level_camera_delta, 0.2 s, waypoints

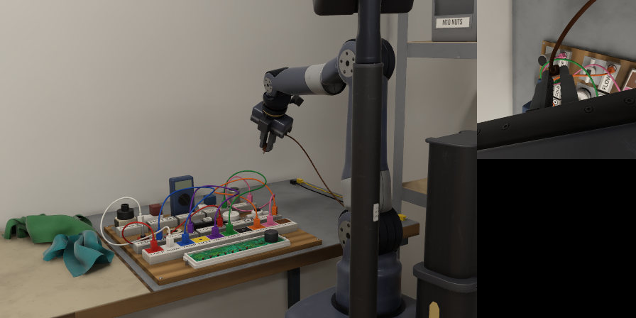R 71 318 1594, -15 85 51, 77 42 -48, 13. Base. Camera 547, -1 22 98, 100 3 0

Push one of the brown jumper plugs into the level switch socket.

R490493452504482482487
